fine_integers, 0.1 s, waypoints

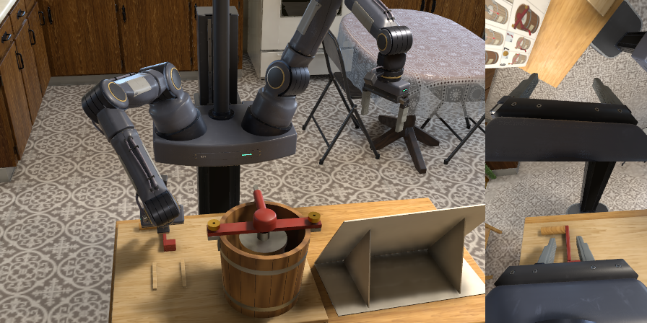R 419 -212 81, -71 -3 -70, -4 100 0, 40. L 374 400 346, -1 0 -100, -86 -51 0, 110. Base. Camera 1669 -175 1045, -84 13 -53, 14 99 2
41913,-21202,8121,435,-23523,171,4042,37431,40019,34561,27252,-15619,-86,11000,0,0,0

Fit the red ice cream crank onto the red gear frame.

42308,-20992,6203,356,-23494,171,4042,37486,40085,34526,27144,-15731,40,11000,21,65,6
